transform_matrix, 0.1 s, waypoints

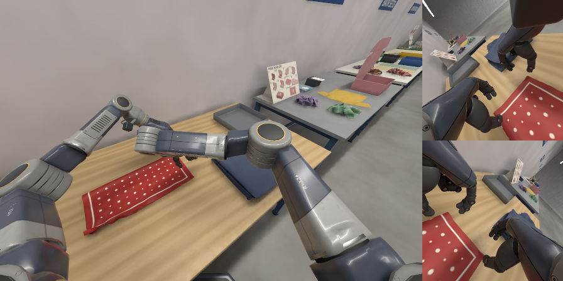R 515 108 924, 4 0 -100, 80 -61 4, 42, tips 15 18 124, 23 76 125, 6 76 125, -10 40 66, -21 39 60. L 602 207 937, -5 -7 -100, -30 95 -6, 43, tips 15 -18 124, 24 -76 126, 6 -76 125, -10 -41 66, -21 -39 60. Base. Head 0 40. Camera 119 2 1372, 76 0 -65, 0 -100 0
right matrix: 0.605 0.795 0.045 0.515 0.796 -0.605 -0.002 0.108 0.026 0.037 -0.999 0.924; gripper: 0.042; thumb: 0.015 0.018 0.124; index: 0.023 0.076 0.125; middle: 0.006 0.076 0.125; ring: -0.010 0.040 0.066; little: -0.021 0.039 0.060
left matrix: -0.951 -0.304 -0.049 0.602 -0.300 0.951 -0.073 0.207 0.068 -0.055 -0.996 0.937; gripper: 0.043; thumb: 0.015 -0.018 0.124; index: 0.024 -0.076 0.126; middle: 0.006 -0.076 0.125; ring: -0.010 -0.041 0.066; little: -0.021 -0.039 0.060
base: 0.000 0.000 0.000
head: -0.001 0.701

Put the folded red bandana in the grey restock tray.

right matrix: 0.620 0.783 0.043 0.515 0.784 -0.621 0.008 0.119 0.033 0.029 -0.999 0.905; little: -0.021 0.039 0.059
left matrix: -0.983 -0.166 -0.082 0.626 -0.163 0.986 -0.043 0.202 0.088 -0.028 -0.996 0.906; gripper: 0.042; middle: 0.006 -0.075 0.125; ring: -0.010 -0.041 0.065; little: -0.021 -0.040 0.059
head: -0.001 0.708
